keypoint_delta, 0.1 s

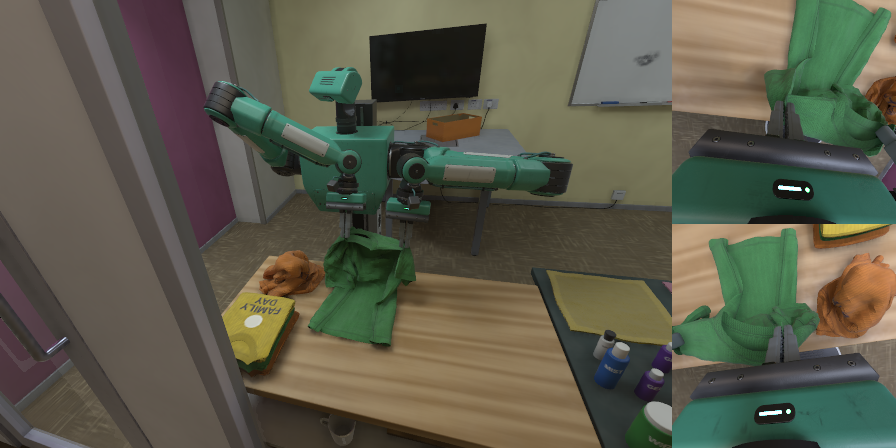R -7 476 814, -10 94 -34, -96 0 28, 3. L 157 479 749, -10 98 -14, -95 -5 29, 4. Base. Camera 1458, -3 48 88, 100 7 0

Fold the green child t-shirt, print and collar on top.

R495468486493496494502496491 L495468491504499486495498488 B500500500
